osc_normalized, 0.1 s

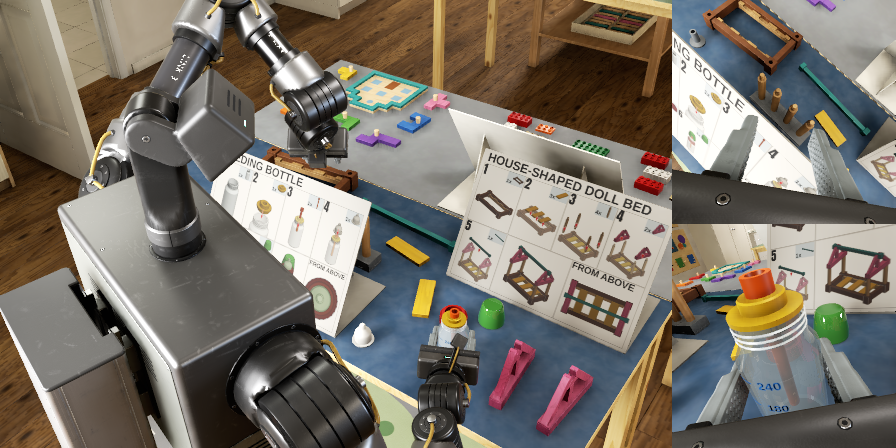R 567 18 72, 74 65 -19, 66 -75 0, 59. L 512 355 348, 41 50 -76, 76 -65 -2, 48. Base. Camera -191 -753 1197, 43 66 -61, 81 -58 -6

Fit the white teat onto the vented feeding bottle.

[0.000, 0.000, 0.000, 0.000, 0.000, 0.000, 0.18, -0.027, -0.144, -0.031, -0.014, 0.010, -0.028, 0.13, 0.000, 0.000, 0.000]
